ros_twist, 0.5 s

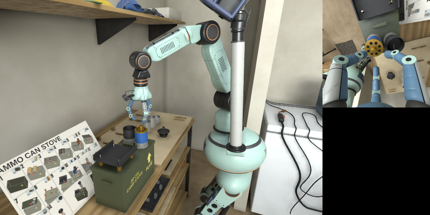R 329 363 311, 1 1 -100, 71 -71 0, 46, tips 0 -32 147, 26 15 147, -26 15 146. Base. Camera -66 1107 659, 35 -87 -34, -93 -37 0

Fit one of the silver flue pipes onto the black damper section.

twist: {linear: {x: 0.071, y: -0.196, z: -0.057}, angular: {x: 0.00, y: 0.00, z: 0.00}}
gripper: {position: 0.078}
thumb: {thumb_x: 0.000, thumb_y: -0.004, thumb_z: 0.000}
index: {index_x: 0.005, index_y: 0.003, index_z: 0.000}
middle: {middle_x: -0.005, middle_y: 0.004, middle_z: 0.000}
cmd_vel: {linear: {x: 0.000, y: 0.000}, angular: {z: 0.000}}
